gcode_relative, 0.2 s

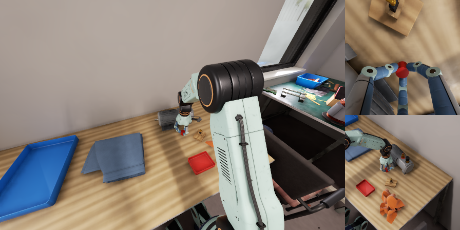R 439 -175 41, -1 1 -100, -29 96 1, 21, tips 0 -19 145, 16 9 146, -16 11 146. Base. Head -34 40. Camera 54 163 608, 64 -42 -64, -55 -83 0

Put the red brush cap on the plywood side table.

G91 G1 X0.8 Y-0.5 Z-11.9 A0.0 B0.0 C0.0 S6.6
M100 (thumb) 0.0 -3.0 2.0
M100 (index) 2.0 2.0 2.0
M100 (middle) -3.0 1.0 3.0
